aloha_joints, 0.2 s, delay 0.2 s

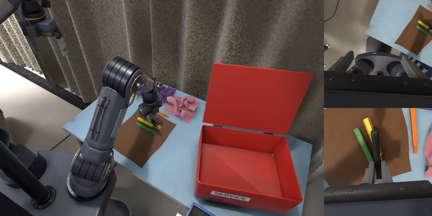R joints 1 23 -16 107 -20 46 -54, 423 -329 75, 1 -2 -100, 79 -61 2, 13. L joints -52 22 -13 57 -12 114 35, 374 48 450, 0 0 -100, 0 -100 0, 110. Torso joints 518. Base. Camera -248 -506 868, 69 13 -72, 18 -98 0
[-0.899, 0.389, -0.225, 0.989, -0.203, 1.990, 0.618, 1.00, 0.019, 0.396, -0.271, 1.868, -0.355, 0.807, -0.939, 0.12, 0.518, 0.000, 0.000, 0.000]

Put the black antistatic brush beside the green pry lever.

[-0.899, 0.389, -0.225, 0.989, -0.203, 1.990, 0.618, 1.00, 0.022, 0.413, -0.206, 1.930, -0.377, 0.770, -1.089, 0.08, 0.518, 0.000, 0.000, 0.000]
